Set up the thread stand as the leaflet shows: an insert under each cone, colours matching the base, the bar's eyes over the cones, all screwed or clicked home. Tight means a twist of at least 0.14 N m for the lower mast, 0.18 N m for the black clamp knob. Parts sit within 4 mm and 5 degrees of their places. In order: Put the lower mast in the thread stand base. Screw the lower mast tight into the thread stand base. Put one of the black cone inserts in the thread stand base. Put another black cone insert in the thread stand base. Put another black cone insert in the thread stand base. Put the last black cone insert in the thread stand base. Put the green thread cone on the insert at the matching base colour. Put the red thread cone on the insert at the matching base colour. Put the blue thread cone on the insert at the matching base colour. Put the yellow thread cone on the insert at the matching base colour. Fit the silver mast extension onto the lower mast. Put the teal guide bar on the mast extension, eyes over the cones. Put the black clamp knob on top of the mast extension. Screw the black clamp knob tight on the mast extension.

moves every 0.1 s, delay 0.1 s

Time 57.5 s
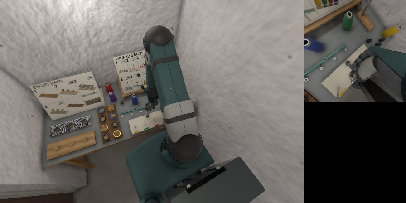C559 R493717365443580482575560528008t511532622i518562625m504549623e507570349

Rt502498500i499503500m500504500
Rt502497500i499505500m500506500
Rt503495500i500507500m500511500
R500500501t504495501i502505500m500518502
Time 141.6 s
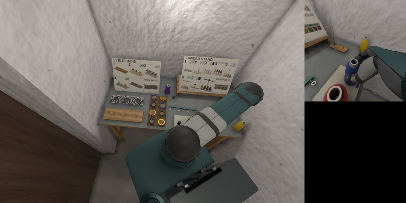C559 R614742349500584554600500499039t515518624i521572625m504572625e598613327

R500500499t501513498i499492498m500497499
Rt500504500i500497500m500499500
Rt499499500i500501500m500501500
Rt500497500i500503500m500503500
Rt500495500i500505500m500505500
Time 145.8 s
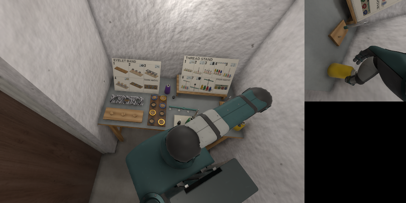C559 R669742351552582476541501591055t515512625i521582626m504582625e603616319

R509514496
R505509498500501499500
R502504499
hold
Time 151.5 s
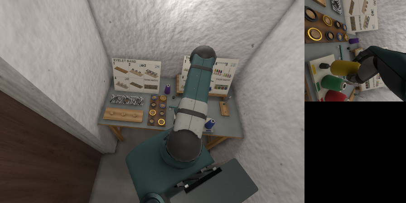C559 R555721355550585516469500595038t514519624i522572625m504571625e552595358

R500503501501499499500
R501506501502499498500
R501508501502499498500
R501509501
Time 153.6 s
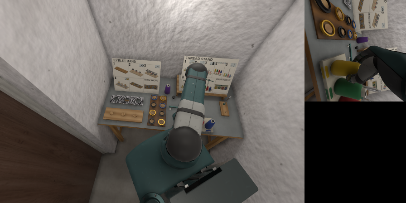C559 R555742355552583519468499595044t515516625i521576625m504574625e553619359

Rt500496500i500505500m500507500
hold
Rt501500500
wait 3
R495492498501498500500
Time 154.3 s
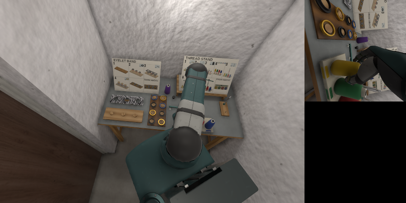C559 R555742355552583519468499595054t515512625i521581626m504581625e553619359

R489482496501497500500t500506500i500494500m501494500
R485470495500496500500t500501500i500498500m501497500
R488462496500497501500t500506500i500497500
R504461505500503503500i500495500m500496500
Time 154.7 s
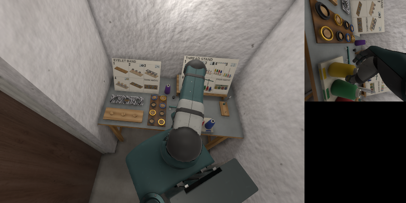C559 R551732354551583522463498593047t515515625i521578626m504578625e548609361

R524464516500511504500m500495500
R537469521501515505500t500504500i500494500
R541475522504516505500t500505500i500495500m500495500
R541481522507516504500m500496500
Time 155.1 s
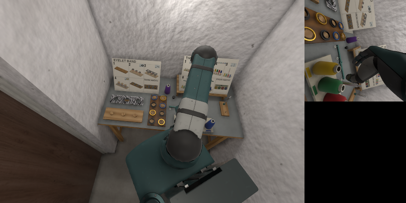C559 R561718360548586515479495598038t515520625i521572626m504573625e557588354

R541485521509515503500m500499500
R541488520510514502500t500508498i500494498m500497499
R541491519511513502500t500502500i500500499m500499500
R542493519512513502500i500501500
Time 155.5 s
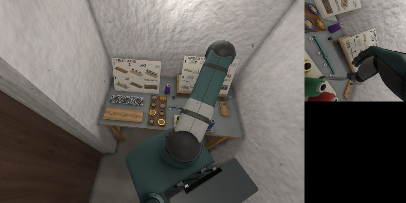C559 R578712370547587516501481598027t516526624i521567625m504570625e566584348

R543495519513513502500
R545496519512513502500
R547497520512512503500t500499500
R549499520512512504500
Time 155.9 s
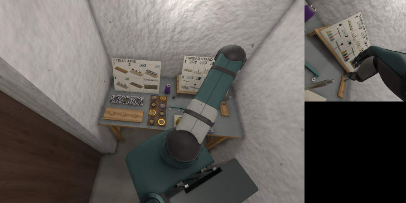C559 R597710379547585523521464591029t515525625i521569625m504569625e575586344

R549502519512512504500
R550503519509511506500
R549504518506510508500
R546504517501509511500
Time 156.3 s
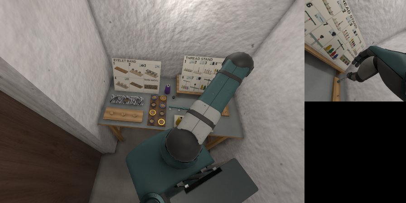C559 R618711388544585528539454580030t515524625i521569625m504569625e582591341

R543506516497508513500
R540506514495508514500
R536506512493507514500
R534506512492506514500
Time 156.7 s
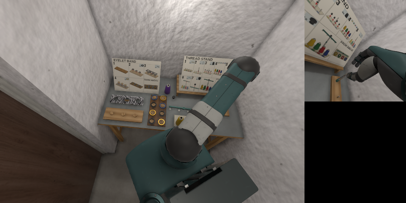C559 R636714394529594519557467575030t515524625i521569625m504569625e585592337

R532507511492506514500
R533508511493506513500
R533510511493506512500
R531512510494506510500
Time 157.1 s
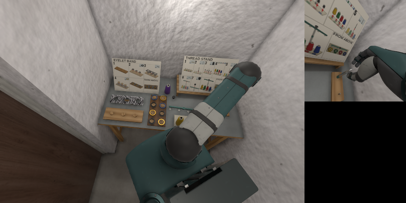C559 R650718399511599506568488572030t515524625i521569625m504569625e589600336

R527513508496505508500
R520512505498504505500
R513510503
R507506502500501500500
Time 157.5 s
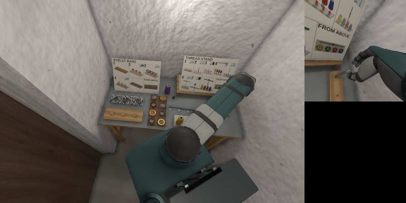C559 R659723402500600500574500567030t515524625i521569625m504569625e591614335

hold
hold
hold
R500508499
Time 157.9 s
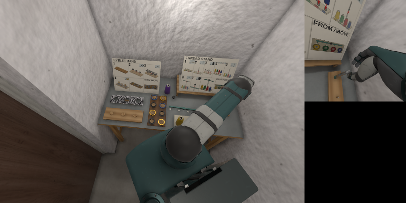C559 R661724403500600500574500567030t515524625i521569625m504569625e591616335

R499517498
R499523498
R500523499
R500518499
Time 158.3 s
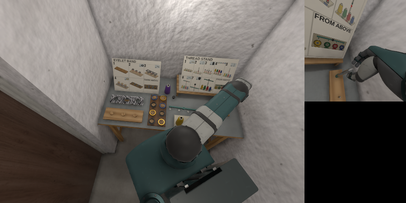C559 R660732402500600499574500567030t515524625i521569625m504569625e591625334

R500512500
R499506500
R499502500
hold
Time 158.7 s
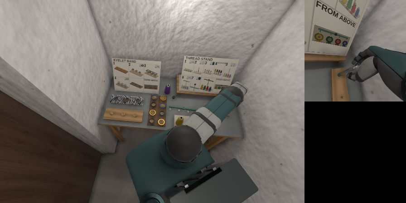C559 R660736402500600500574500567030t515524625i521569625m504569625e590628334

Rt500506500i500496500m500495500
hold
Ri500496500
Rt500505500i500495500m500495500
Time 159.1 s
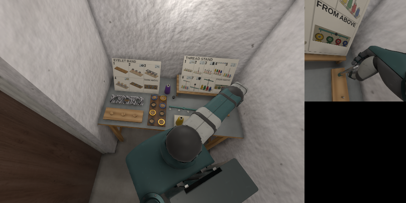C559 R660736402500600500574500567022t515529625i521566625m504565625e590628334

Rt500504500m500495500
Rt500505500i500495500m500495500
Rt500505500i500495500m500495500
Rt500505500i500495500m500495500
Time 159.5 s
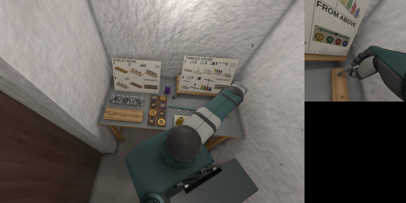C559 R660736402500600500574500567010t516534625i521560625m505559625e590628334

Rt500505500i500495500m500495500
Rt500500499i500499500m500495500
Rt500500499i500500499m500495500
Rt500505499i500496499m500500499
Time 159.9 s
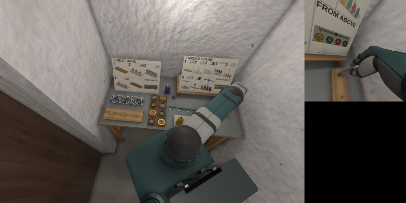C559 R660736402500600500574500567006t515535625i521559626m504554626e590628334

Rt500510497i500494498m500500499
Rt501513497i499492498
Rt501511497m500498499
hold
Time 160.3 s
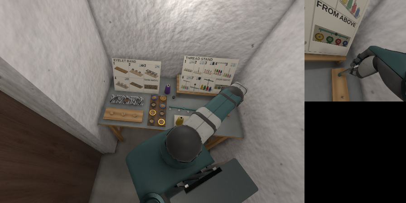C559 R660736402500600500574500567004t515537624i521558626m504555625e590628334

hold
R500489500i500492497
R498477499
R488470494t502511497i499491497m500497499
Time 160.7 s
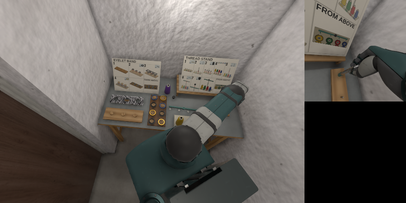C559 R660732402500600500574500567004t515537625i522558626m504555625e591622335

R475470486500499500500
R464472481500498500500t502512496i499491497m500497498
R456476479499498501500i499490496
R453479478499498501500
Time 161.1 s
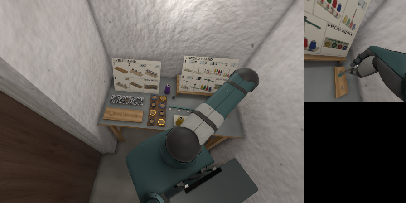C559 R646720395501600500573499569003t515538625i521558626m504554625e589597336

R453480477499497501500t502512496
R454480477499497501500i500490497
R453479478499497501500
R453479479499496501500
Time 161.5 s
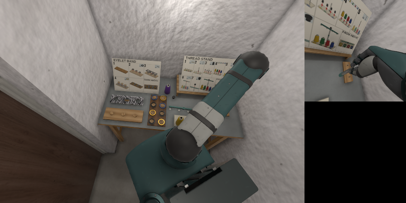C559 R626711384500600500570499572003t515538625i522558626m504554624e582579334

R453479479499496500500
R453478479500496501500
R454478480500496501500
R455478481499495501500
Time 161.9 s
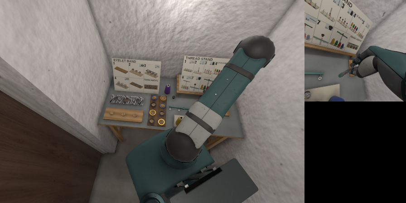C559 R607701375501600501565499576002t515538625i522557626m504554624e574564331

R458478482499495501500
R462480486500495501500
R468485490500496501500
R477493494499496501500
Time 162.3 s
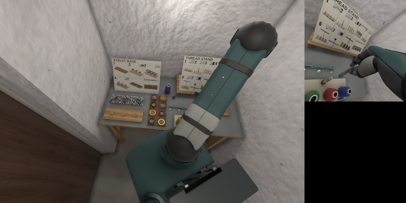C559 R591693368500600500560499580002t515538625i522557626m504554624e565554328

R485500497499497500500
R492502500
hold
Rt504512496i498490496m500498500
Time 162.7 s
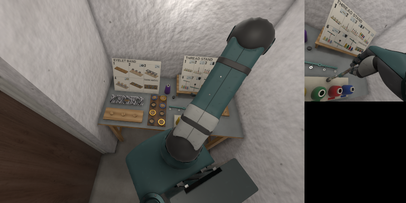C559 R587693367500600500558500582002t515538625i522557626m504554624e564553328

hold
R499500500
R499501500502502501500
R499503499503504502500
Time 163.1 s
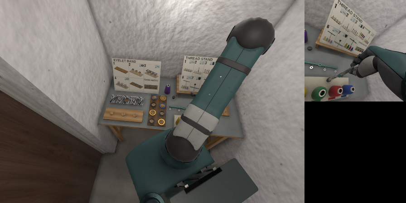C559 R586693367500600501559499581003t515538625i521558626m504553625e564554328

R500503499503504502500
R500503499502504501500
R500502499501502501500
R500500500
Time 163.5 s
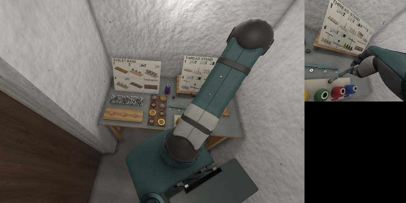C559 R586694367497600504563499578003t515538625i521558626m504553625e565555329

hold
hold
R502502500
R504505500500501500500
R503507500
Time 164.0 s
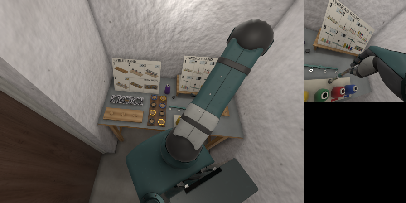C559 R587695367498600504563498577003t515538625i521558626m504553625e566556330

R501507500
hold
hold
hold
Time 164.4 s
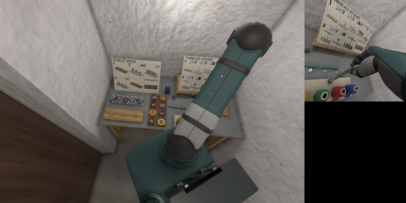C559 R587697367498600504563498577003t515538625i521558626m504553625e566558331

R499503500500499499500t502517494i499486495m500497499
R498506500500498498500t503518493i499485494
R498507500500498498500t503519493i499484494m501496498
R498507500500498498500
R498506500500498498500
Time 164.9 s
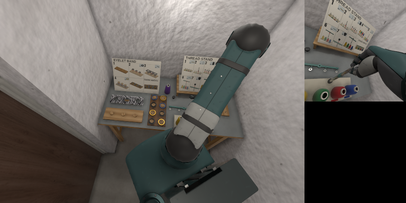C559 R587699367500600504561497579002t515538624i521558626m504553625e567560333

R499505500
R499504500
hold
R500504500
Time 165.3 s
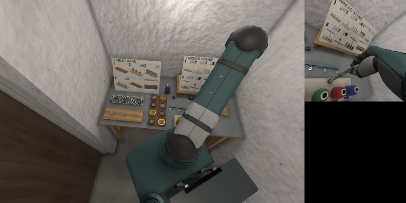C559 R586700367501600505560496580002t515538624i521557626m505553624e568561334

hold
R500503500
R500499500
R500496500m500498499
R500496501
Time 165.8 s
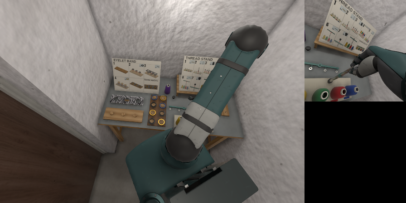C559 R586700367501600504560496580002t515538625i521557626m505553625e567561333

hold
hold
R500500500500500500500
hold
hold
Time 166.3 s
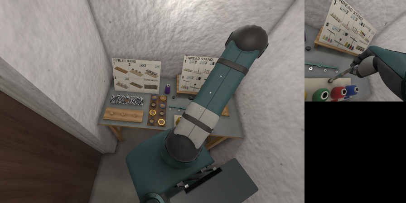C559 R586700367501600504560496580002t515538625i521557626m504553625e567561333

R500499500
R500500500
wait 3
Rt502518493i499485494
Rt501509497i500493497m500499499
Rt500499500i500501500m500501500
Rt500498500i500502500m500503500
Rt500496500i499504500m500505500
Rt500490499i499510499m500512500
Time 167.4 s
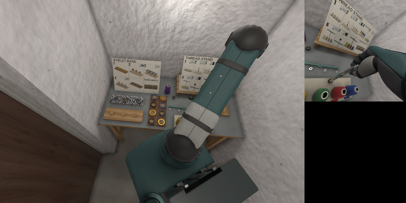C559 R586700367501600504560496580007t515535625i521560626m504556624e567561333

Rt500489499i500510499m500513500
Rt500493500i500505500m500508501
Rt500498500
Ri500498500
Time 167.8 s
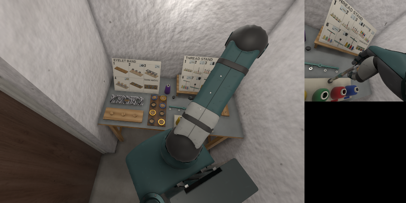C559 R586700367501600504560496580025t515527624i521567625m504567625e567561333

hold
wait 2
R500487499
R500475499
R500474499
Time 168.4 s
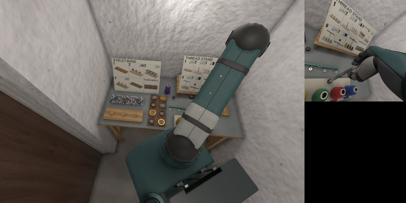C559 R586695367501600504560496580024t515527624i521566625m504567625e565556330

R500479499
R500488500
R500496500
hold
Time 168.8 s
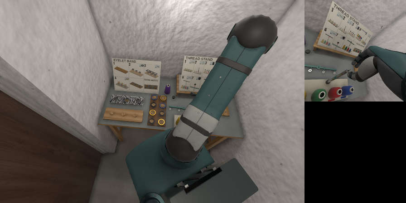C559 R586689366501600504560496580024t515527624i521566625m504567625e562551326

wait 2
Rt500496501i500506501m500496498
Rt500484503i499519503m500484486
Rt500471501i496528501m501479469
Rt500467498i495532497m502481459
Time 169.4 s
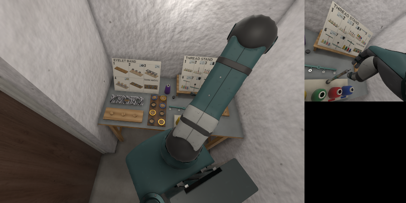C559 R586689366501600504560496580034t515518626i520579628m504556617e562551326

Rt501475496m502493465
Rt500486497i498512497m501498482
Rm500499493
Rm500500496
